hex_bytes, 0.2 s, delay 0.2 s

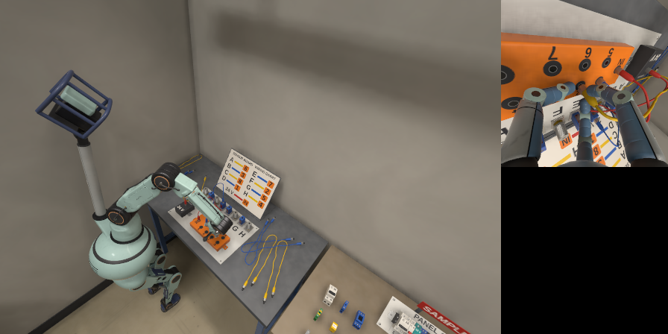R -139 1132 806, -30 80 52, -35 -60 72, 20, tips 0 -25 146, 11 6 146, -14 9 147. Base. Camera 1191, 5 64 77, 100 -7 0

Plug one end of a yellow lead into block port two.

803820807A667ED7EBCF38008088008138178027EE80C801800800800
